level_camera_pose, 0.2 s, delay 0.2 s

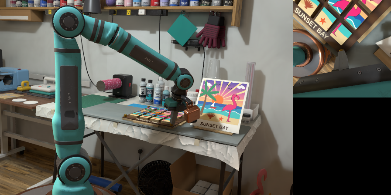R 146 384 1414, -12 96 25, 89 0 45, 0. Camera 440, 1 19 98, 100 -5 0
R536596603488596525589500545000

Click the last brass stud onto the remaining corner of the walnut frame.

R536596604488596525589500545000
